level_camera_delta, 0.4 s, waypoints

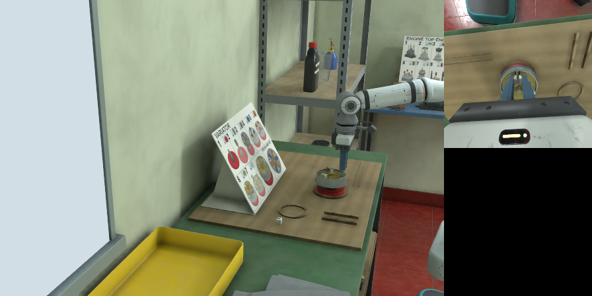R 423 678 1701, 0 100 -1, -36 -1 -93, 16. Base. Camera 799, 0 34 94, 100 0 0

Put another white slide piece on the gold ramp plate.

R499506501500500500494 B500500500
